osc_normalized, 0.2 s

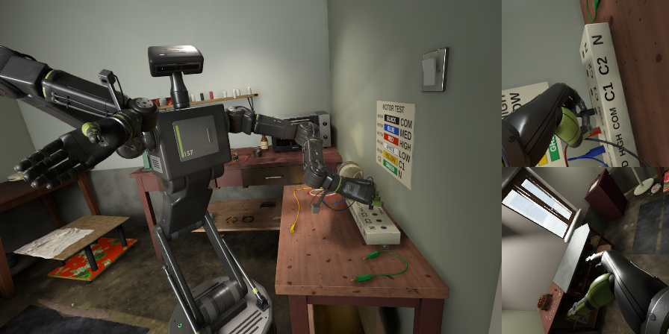R 409 -402 402, 89 -44 -13, -46 -84 -28, 96, tips 15 -12 123, 21 106 124, 4 106 125, -13 107 122, -28 104 102. L 572 357 59, 10 83 -56, -99 10 -3, 0, tips 18 -36 106, 18 -57 108, 7 -45 63, -10 -43 56, -22 -42 51. Base. Camera 908 -408 449, -76 59 -27, 64 76 -13

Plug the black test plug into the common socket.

[0.000, 0.000, 0.000, 0.000, 0.000, 0.000, -1.00, 0.000, 0.000, 0.000, 0.000, 0.000, 0.000, 0.000, 0.000, 0.000, 0.000, 0.000, 0.000, 0.000, 0.000, 0.000, -0.003, 0.000, -0.007, 0.000, 0.000, 0.000, 1.00, 0.000, 0.000, 0.000, 0.000, 0.000, 0.000, 0.000, 0.000, 0.000, 0.000, 0.000, 0.000, 0.000, 0.000, 0.000, 0.000, 0.000, 0.000]
